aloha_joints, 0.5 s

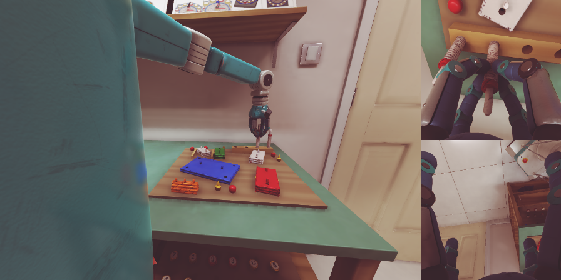R joints 20 146 6 99 -30 102 106, 275 -389 1247, 0 0 -100, 0 100 0, 126, tips 0 -73 123, 72 0 123, 0 72 123, -72 0 123. L joints 86 62 -95 52 106 -71 21, 605 485 894, 12 4 -99, -96 -26 -13, 8, tips 0 11 122, 10 0 123, 0 -11 122, -11 0 123. Torso joints 398. Base. Head 60 16. Camera 125 81 1037, 49 83 -28, 86 -51 0
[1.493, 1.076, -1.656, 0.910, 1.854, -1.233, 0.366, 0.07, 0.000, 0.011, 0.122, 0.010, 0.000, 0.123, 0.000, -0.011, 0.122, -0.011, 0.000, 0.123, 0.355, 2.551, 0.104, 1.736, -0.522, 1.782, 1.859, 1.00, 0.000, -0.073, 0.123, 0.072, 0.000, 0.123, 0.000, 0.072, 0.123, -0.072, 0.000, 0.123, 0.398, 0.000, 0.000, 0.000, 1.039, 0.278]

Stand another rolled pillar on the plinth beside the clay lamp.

[1.579, 1.381, -1.706, 1.289, 1.839, -1.253, 0.428, 0.00, 0.000, -0.001, 0.115, -0.009, 0.000, 0.112, 0.000, 0.006, 0.111, 0.008, 0.000, 0.112, 0.353, 2.553, 0.106, 1.731, -0.521, 1.785, 1.856, 1.00, 0.000, -0.073, 0.123, 0.072, 0.000, 0.123, 0.000, 0.072, 0.123, -0.072, 0.000, 0.123, 0.396, 0.000, 0.000, 0.000, 1.037, 0.279]
